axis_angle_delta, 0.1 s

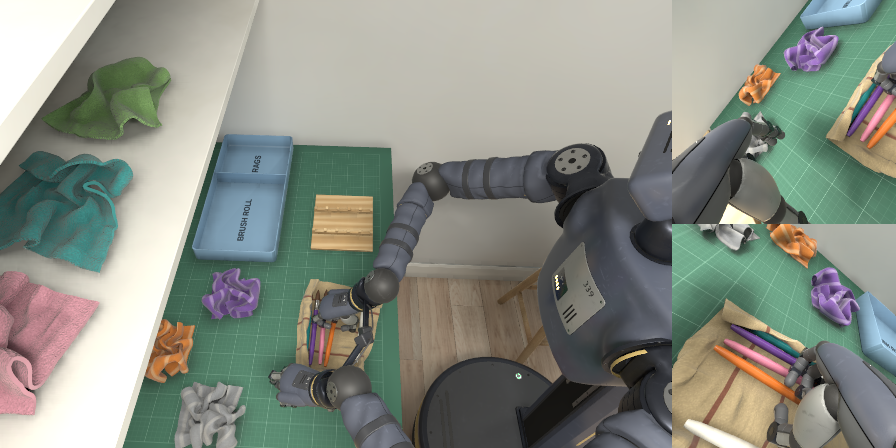R 534 -80 786, -5 1 -100, 99 -15 -6, 11, tips 17 28 106, 18 65 107, 7 44 74, -10 41 66, -21 39 59. L 591 110 875, 0 0 -100, -91 42 0, 96, tips 15 12 123, 24 -106 124, 7 -106 125, -10 -40 66, -21 -39 60. Base. Camera 513 447 1840, 3 -63 -78, -100 -4 0

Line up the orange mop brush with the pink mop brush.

right position: -0.5 0.0 -1.0; rotation: -0.28 -0.96 0.00 3.2; gripper: 1.2; thumb: 0.0 0.0 0.0; index: -0.1 0.2 0.2; ring: 0.0 0.0 0.0; little: 0.0 0.0 0.0
left position: 0.1 0.0 0.0; rotation: 0.27 0.96 -0.05 0.1; thumb: 0.0 0.0 0.0; index: 0.0 0.0 0.0; middle: 0.0 0.0 0.0; ring: 0.0 0.0 0.0; little: 0.1 0.0 -0.1
base: 0.0 0.0 0.0
